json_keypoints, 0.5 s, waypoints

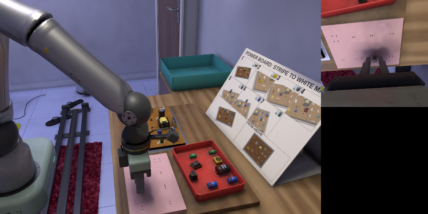R 422 -202 56, 0 0 -100, 0 -100 0, 24. Base. Camera 381 -693 561, 17 85 -49, 98 -21 -1
{"arm": {"points": [422.0, -202.2, 176.2, 421.6, -179.8, 56.3, 421.9, -223.9, 56.1]}, "base": [0.0, 0.0, 0.000]}

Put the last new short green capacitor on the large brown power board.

{"arm": {"points": [421.7, -201.6, 167.7, 421.5, -179.7, 47.7, 421.9, -223.8, 47.8]}, "base": [0.1, 0.1, 0.000]}
